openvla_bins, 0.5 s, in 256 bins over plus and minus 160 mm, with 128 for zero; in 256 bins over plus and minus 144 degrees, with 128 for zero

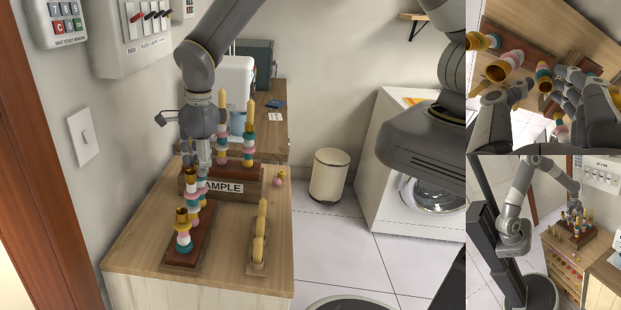R -87 24 763, -5 84 54, -28 -53 80, 36, tips 0 -30 176, 30 28 178, 0 29 178, -30 28 178. Base. Camera 564, 2 -87 -48

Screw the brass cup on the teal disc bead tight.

129 128 130 127 92 105 61 128 128 128 128 128 128 128 128 128 128 128 128 128 128 128
